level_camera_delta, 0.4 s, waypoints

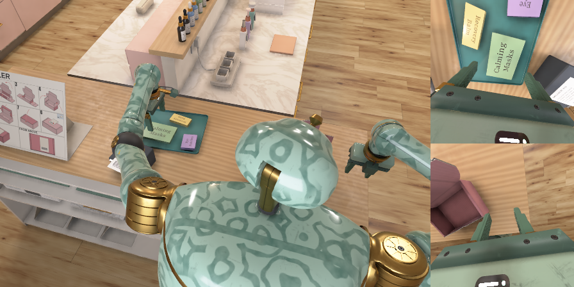R 425 846 594, -3 98 19, 96 8 -27, 50. L -244 918 906, 0 100 0, -30 -1 -95, 102. Base. Camera 1007, -1 76 64, 100 2 0

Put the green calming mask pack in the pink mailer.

R500500500 L499570493502500500500 B500500500
